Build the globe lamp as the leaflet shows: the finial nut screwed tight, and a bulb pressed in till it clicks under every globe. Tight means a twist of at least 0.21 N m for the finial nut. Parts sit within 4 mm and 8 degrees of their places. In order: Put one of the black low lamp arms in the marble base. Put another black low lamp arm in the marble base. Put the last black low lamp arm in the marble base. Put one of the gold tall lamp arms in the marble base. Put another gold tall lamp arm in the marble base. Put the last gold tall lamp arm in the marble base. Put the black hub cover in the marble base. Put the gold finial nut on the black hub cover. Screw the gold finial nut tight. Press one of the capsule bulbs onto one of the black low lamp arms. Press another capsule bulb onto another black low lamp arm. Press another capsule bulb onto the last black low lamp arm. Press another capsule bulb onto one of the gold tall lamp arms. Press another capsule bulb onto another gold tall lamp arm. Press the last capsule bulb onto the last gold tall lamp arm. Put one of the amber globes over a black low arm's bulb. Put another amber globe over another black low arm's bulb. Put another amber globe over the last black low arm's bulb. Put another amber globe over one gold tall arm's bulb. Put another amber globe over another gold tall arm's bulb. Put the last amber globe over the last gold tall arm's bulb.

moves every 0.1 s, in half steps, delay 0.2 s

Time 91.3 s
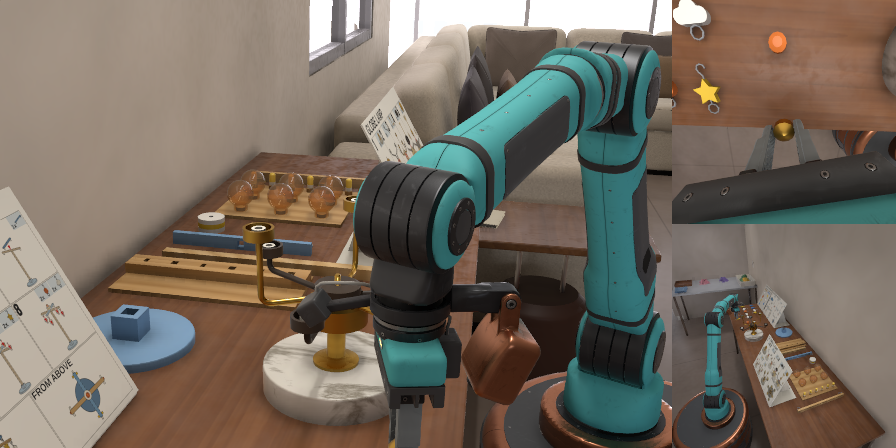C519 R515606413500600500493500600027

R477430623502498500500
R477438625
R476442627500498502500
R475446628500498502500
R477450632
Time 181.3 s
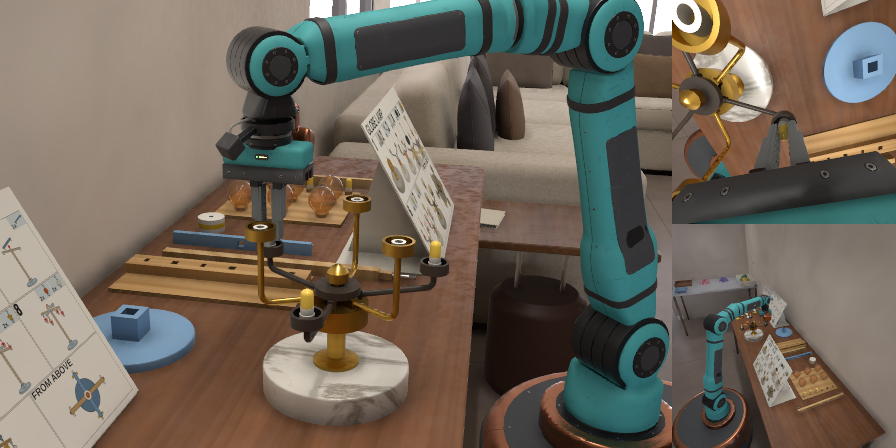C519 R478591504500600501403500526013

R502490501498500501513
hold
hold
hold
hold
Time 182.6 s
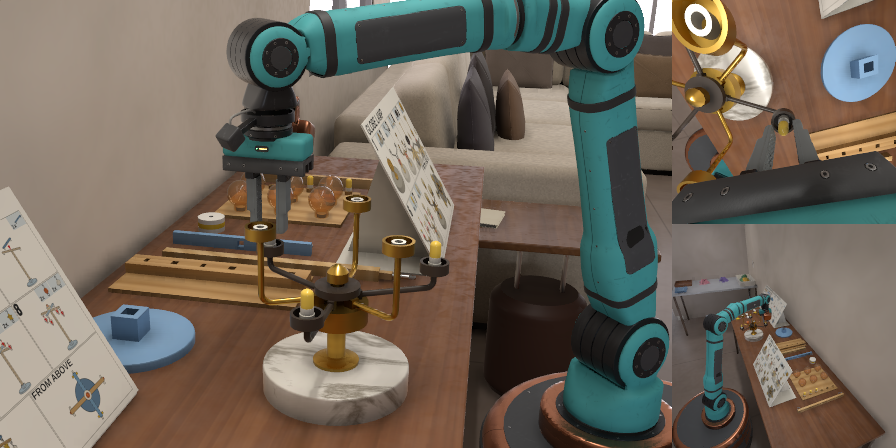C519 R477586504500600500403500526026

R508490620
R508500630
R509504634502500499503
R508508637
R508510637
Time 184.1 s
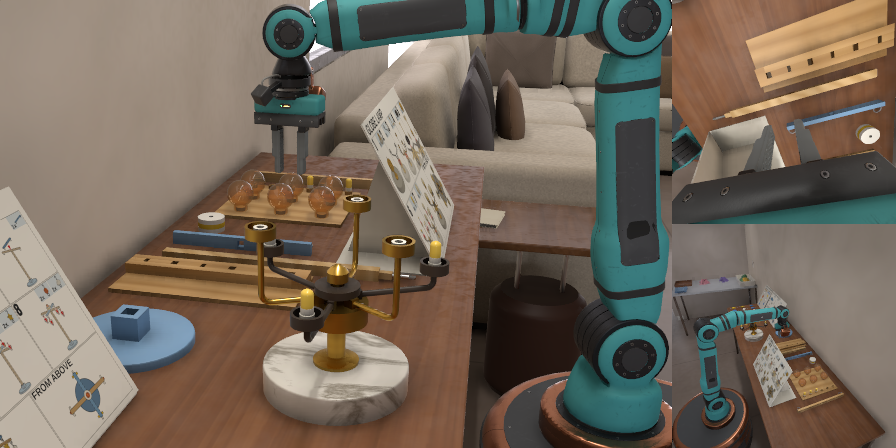C519 R481589585501600500403501526029

R507514635
R508516637
R509516637
R507516637
R507516635
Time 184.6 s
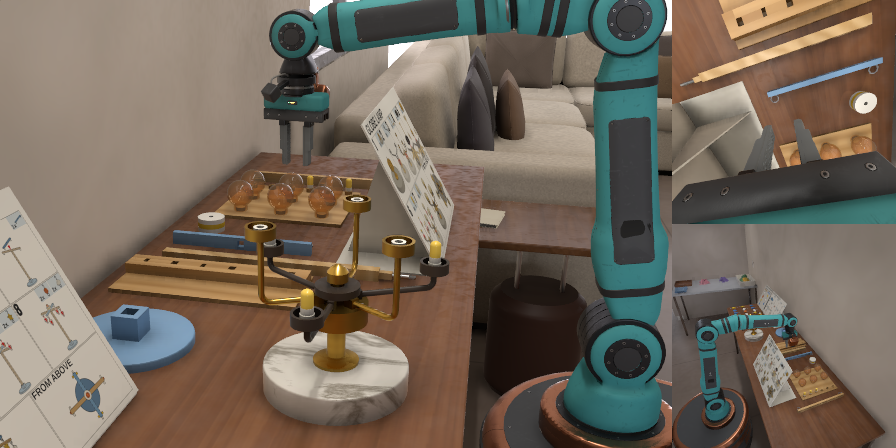C519 R482592613500600500404500527029

R507516635
R507516635
R507518637
R507520637
R509522635
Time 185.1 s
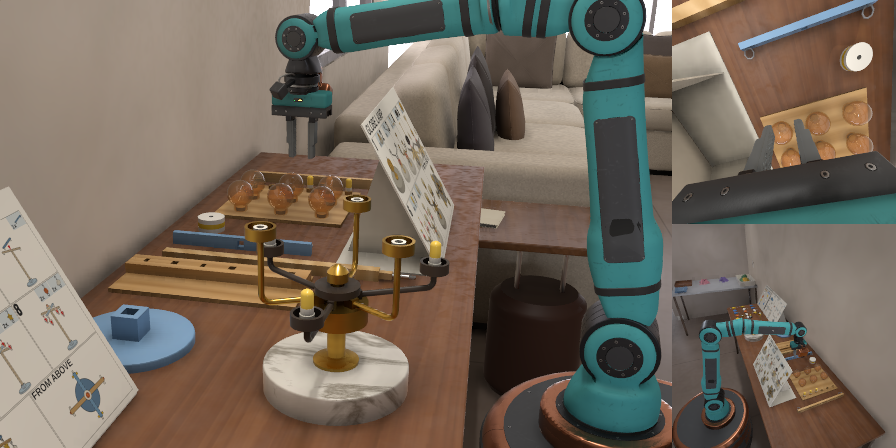C519 R484596642500600500404500527029

R508524633
R506528633
R506532633
R506536631
R506544627
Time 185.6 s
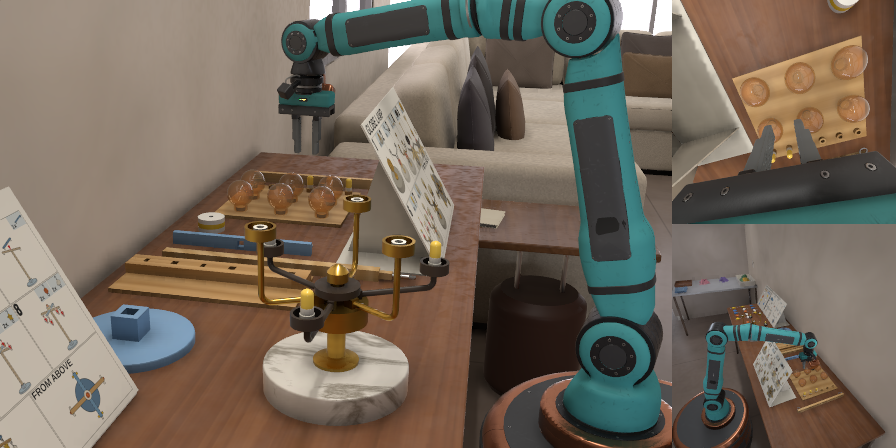C519 R485602671500600500404500527029

R506550617
R504554590
R504552559
R502534529
R501516512
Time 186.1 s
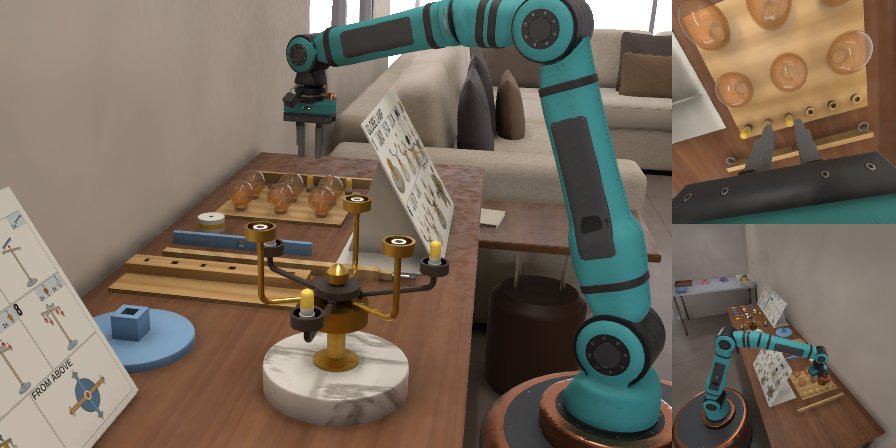C519 R486612695500600500404500527029

hold
hold
R501498498
hold
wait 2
R501498496
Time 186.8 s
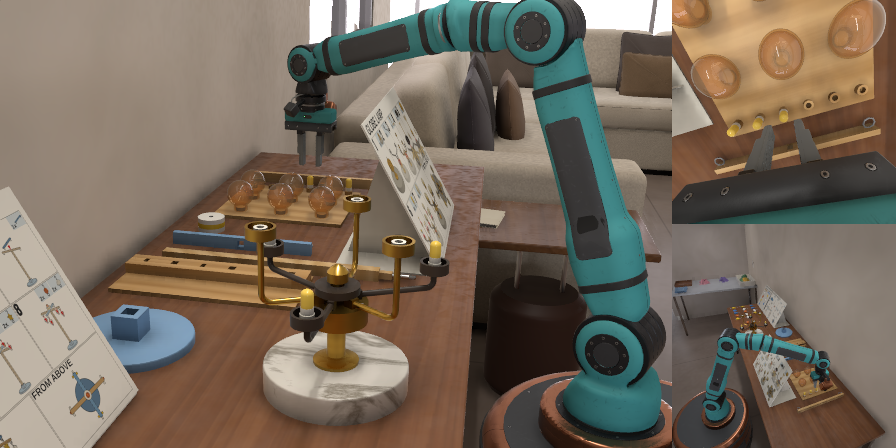C519 R486616698500600501404500527029

hold
hold
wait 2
R501514498
R501532498498502501500
R499544498
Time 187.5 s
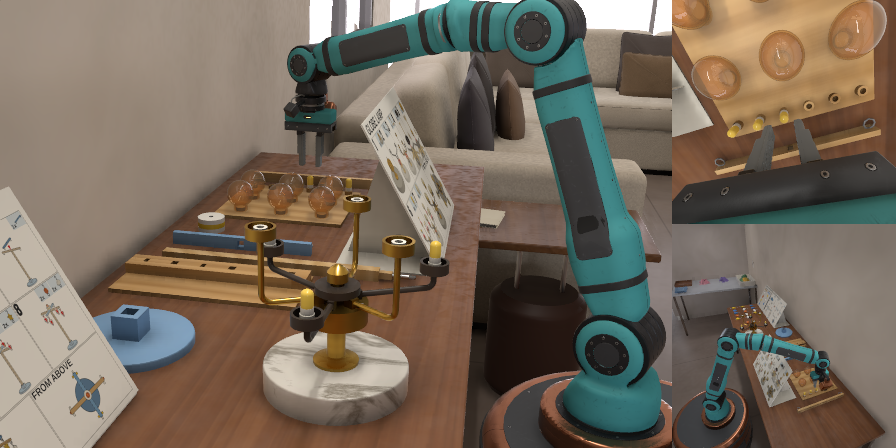C519 R486616698500600501404500527029

R500546500
R501540498
R501532498
R501518498
hold
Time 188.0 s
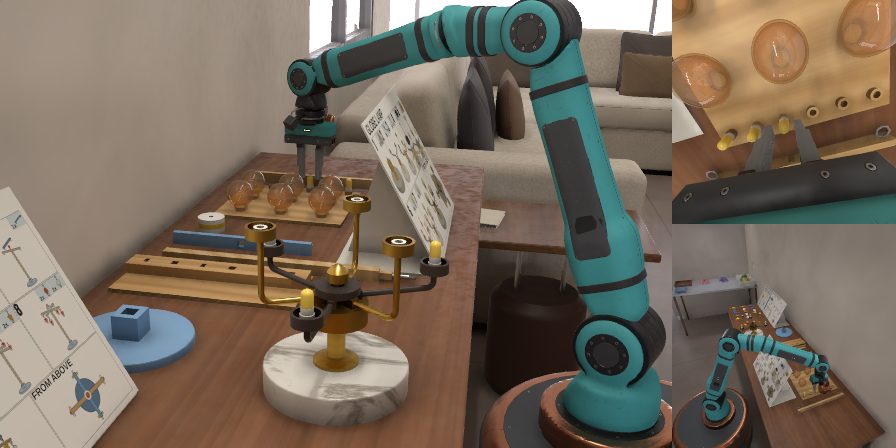C519 R486625698500600499404500528029

hold
R502498499500500500471
hold
hold
hold
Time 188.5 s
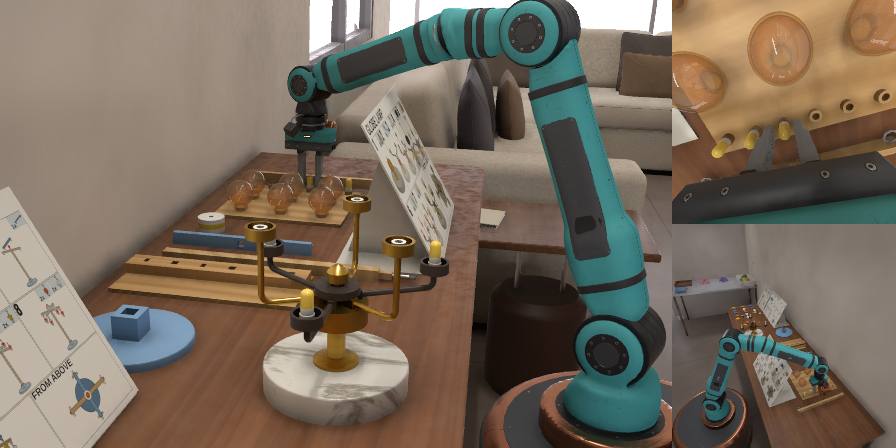C519 R486627698500600500404500528013

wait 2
R499474498
R501448496
R502410491
R502384487
R504368478
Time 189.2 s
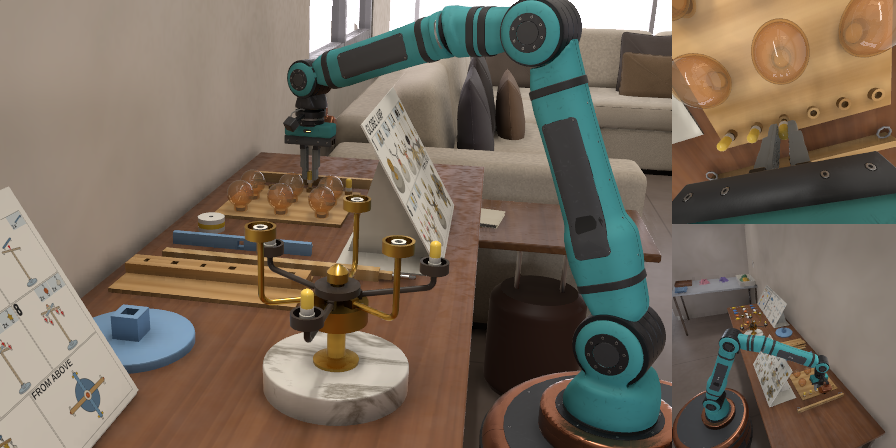C519 R486620697500600500404500528013

R505364467
R508366454
R509370439
R511380424500498500500
R514390411
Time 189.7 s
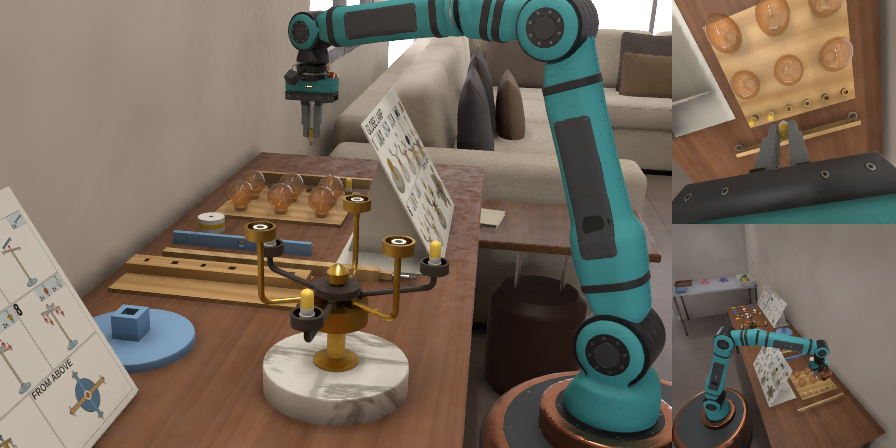C519 R487592690500600500404500528013

R514400398
R516410387
R518424379
R519436374
R519446370
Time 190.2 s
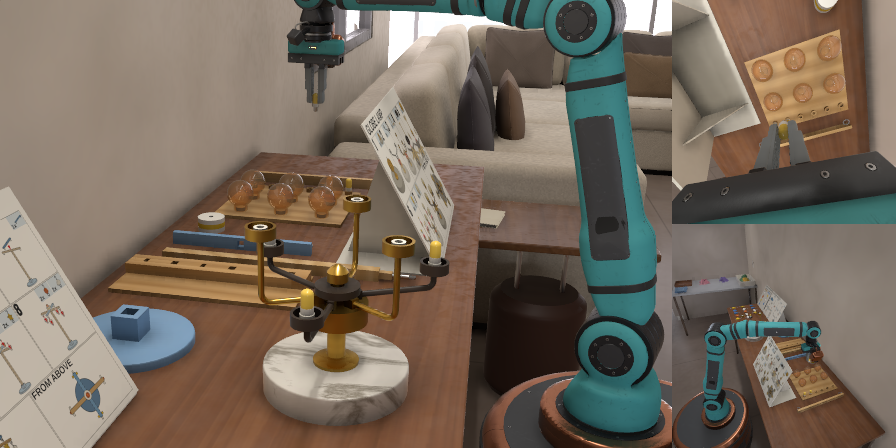C519 R490572669500600500404500527013

R520454365
R519462362
R521470359498498501500
R521480359
R521484359
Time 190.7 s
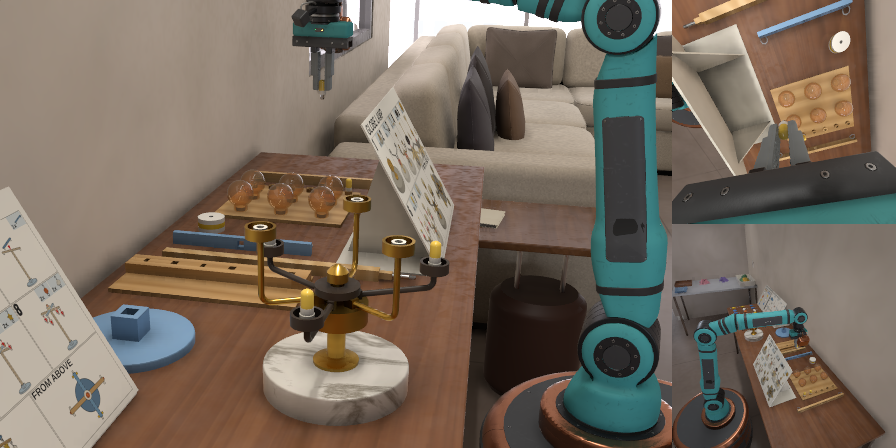C519 R494562640500600500404500527013

R521488359
R522488359
R522490359
R521492357
R521492357498498501500
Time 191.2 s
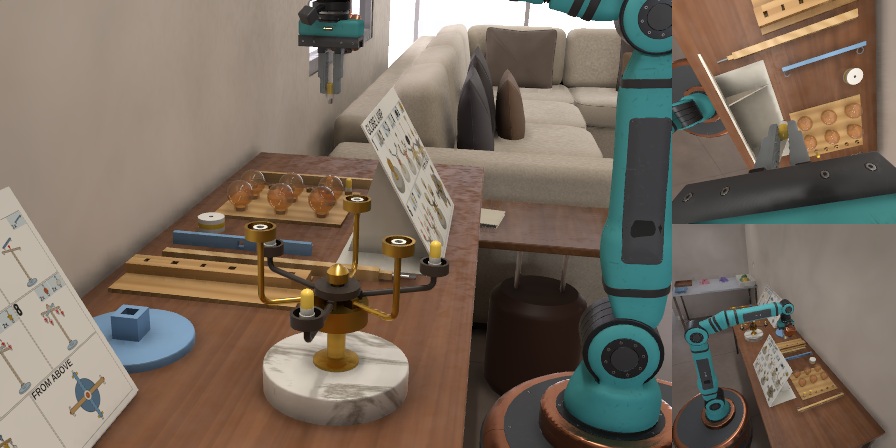C519 R498560610500600500404500526013

R521492357
R521492357
R520492358
R520490358
R521490360
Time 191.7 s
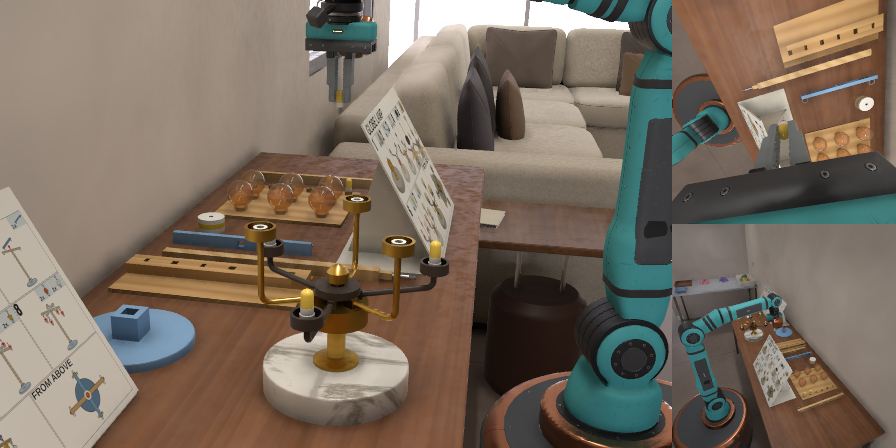C519 R502558579500600501403500526013

R521490360
R520492358498498499500
R520492358
R521492358
R521492358
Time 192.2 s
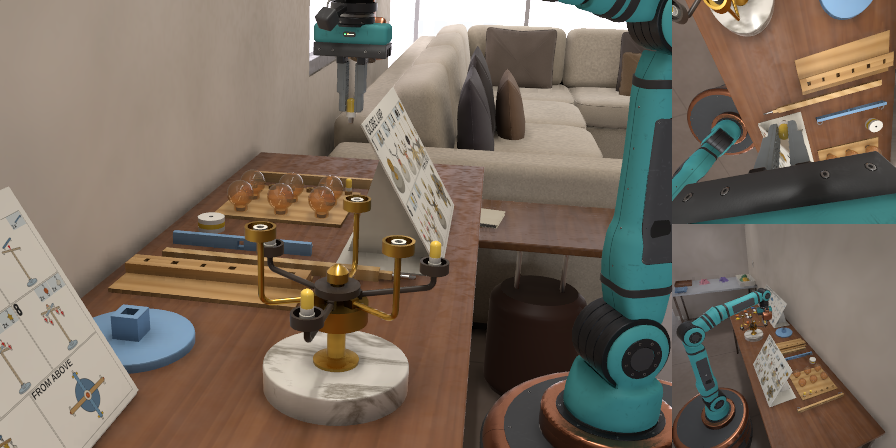C519 R506556549500600501403500525013

R521492358
R521494358498498500500
R521496358
R522498358
R522500356
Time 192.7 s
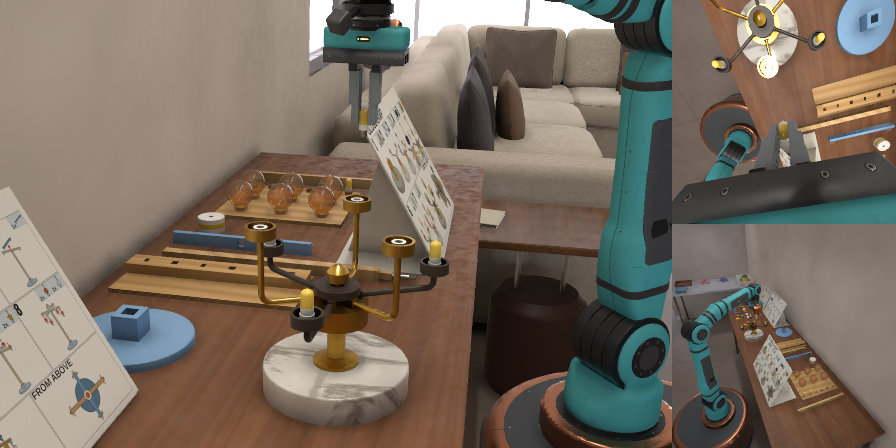C519 R510555519500600501403500524013

R522504356
R520508357
R520512359
R521520361
R520532365498498500500
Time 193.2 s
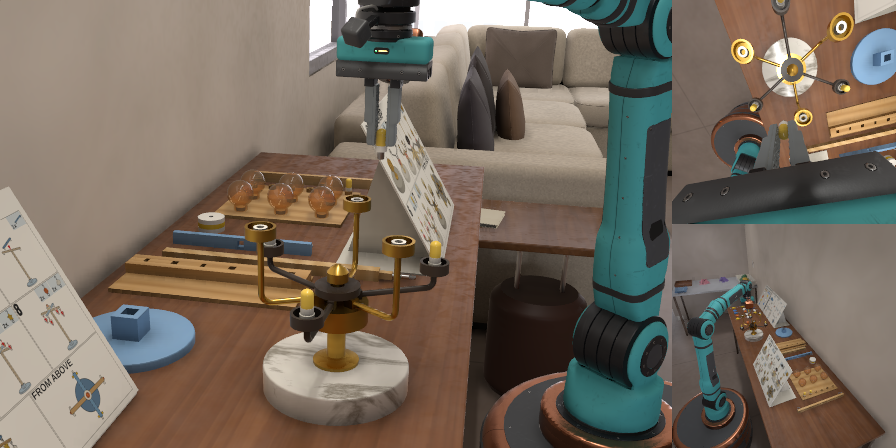C519 R514556489500600500403500524013

R520544373
R515554404
R509554436
R505540470
hold
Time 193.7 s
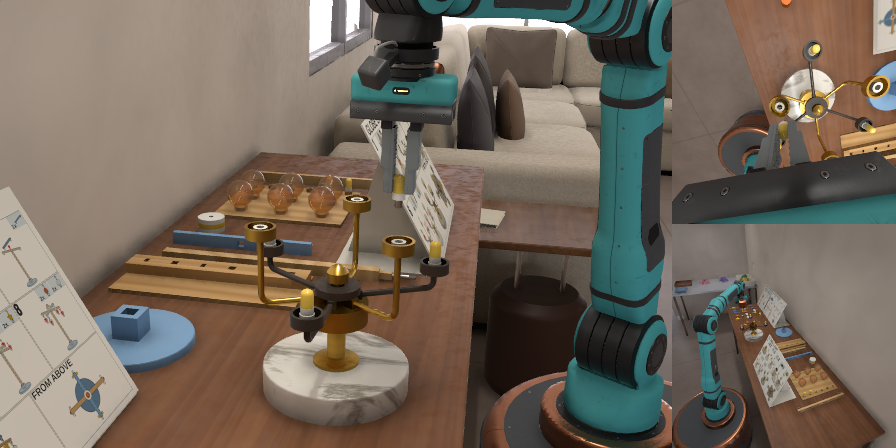C519 R518566465500600500403500523013

hold
hold
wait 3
R503498503
hold
hold
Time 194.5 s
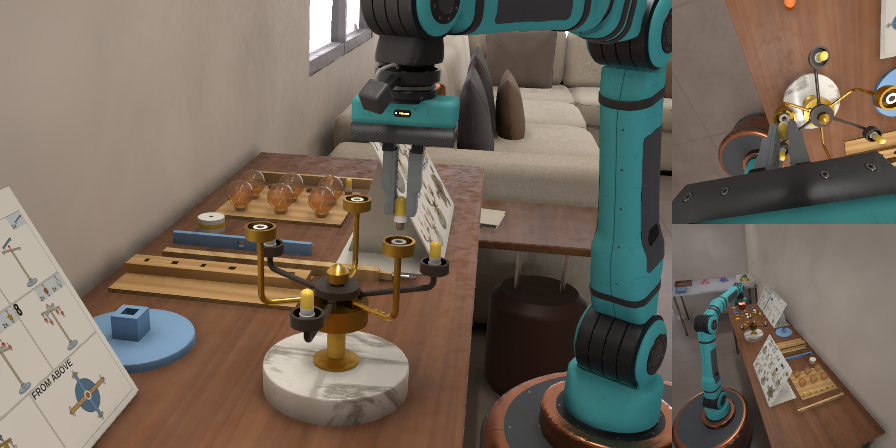C519 R518568464500600500403500523013

hold
hold
R502508501
R502518501500500498500
R502522501
R502516500
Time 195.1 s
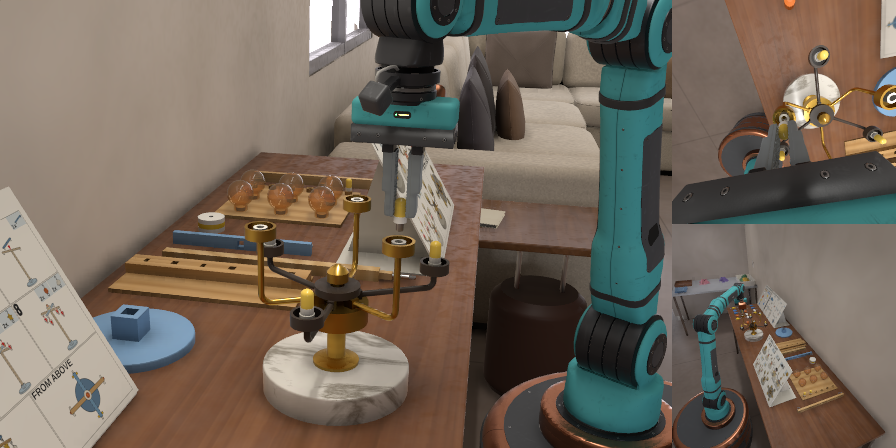C519 R518570464500600500403500523013

R502512501
R502510501
hold
hold
hold
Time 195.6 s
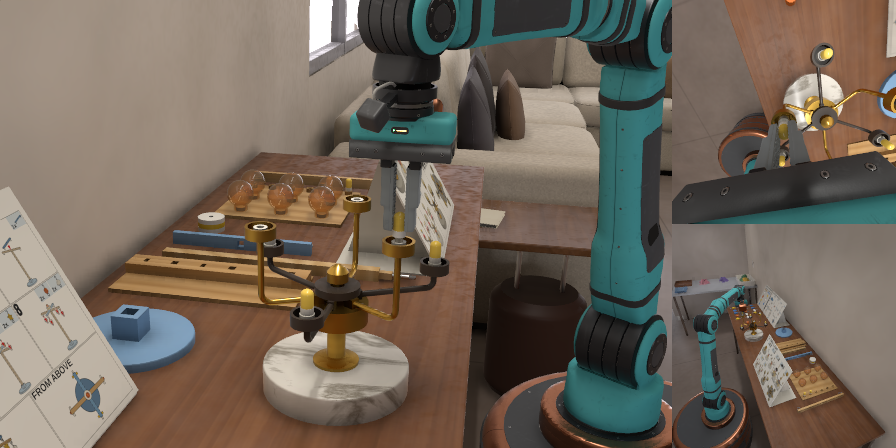C519 R518573464501600500403501523013

hold
R504502501
R504508501
R504512499
R502514501
R502518500
R502522500
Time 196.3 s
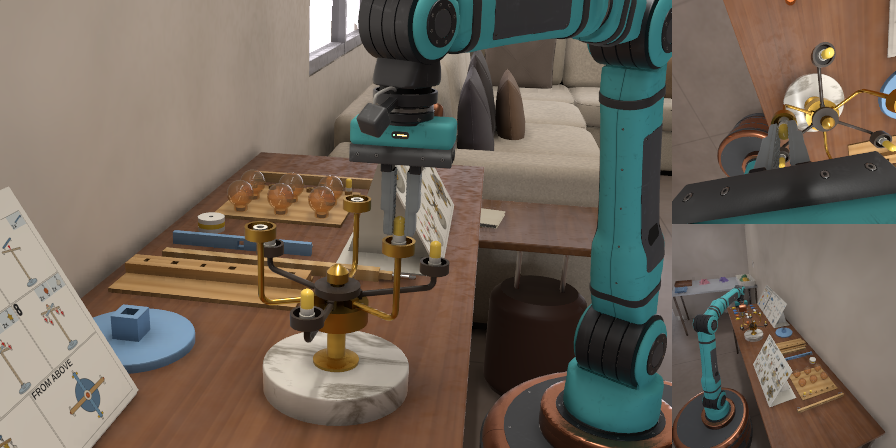C519 R518574464500600499403500523013

R502524500
R502520501
R502514501
R502506501
R502498501
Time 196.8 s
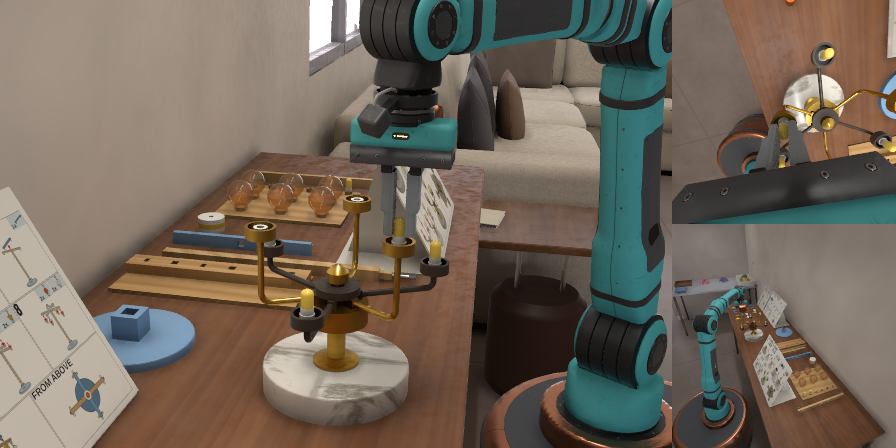C519 R518574464500600499403500523013

R502490501
hold
hold
hold
R504490501500500500513
hold
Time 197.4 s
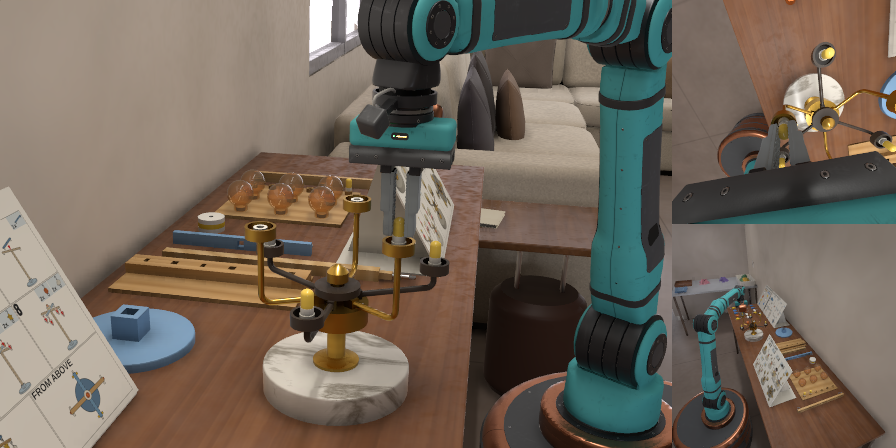C519 R518574464501600500403501523013

hold
hold
hold
hold
hold
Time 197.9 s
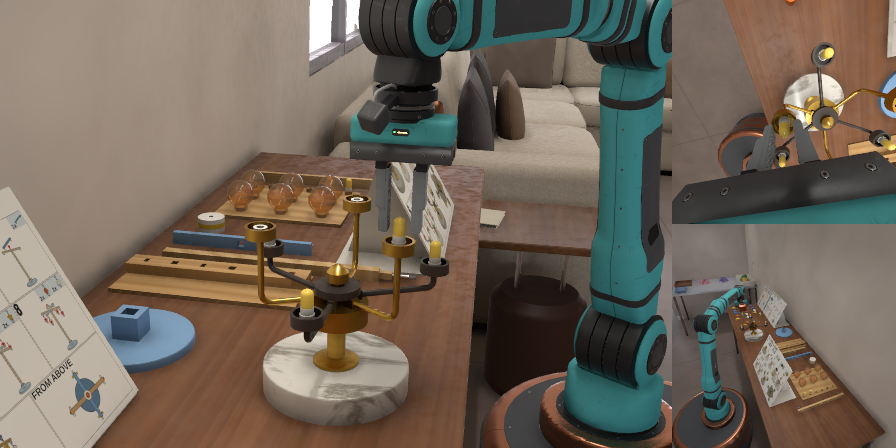C519 R518574464501600500403501523026

R502476501
R501454506
R500434525500496500500
R498428552500490500500
R496438587500484498500
R492452614498478498500
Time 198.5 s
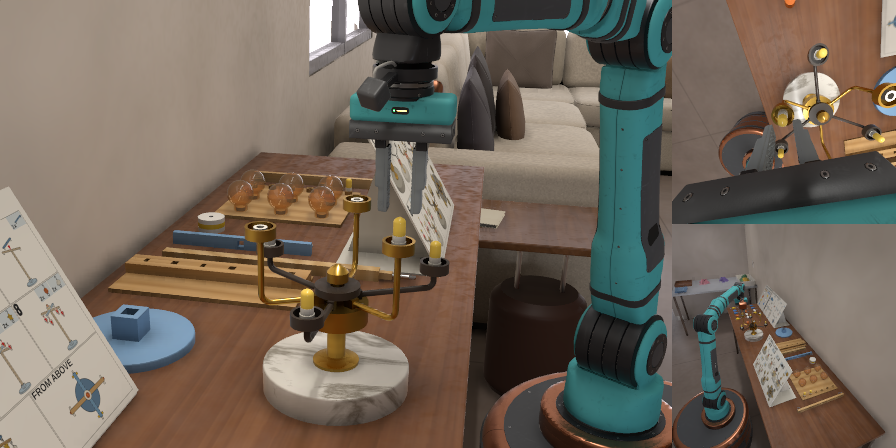C519 R517565467501600500402501521026

R490468630500476498500
R489478635500474498500
R490486638500474498500
R491488639500474498500
R491492640500474498500
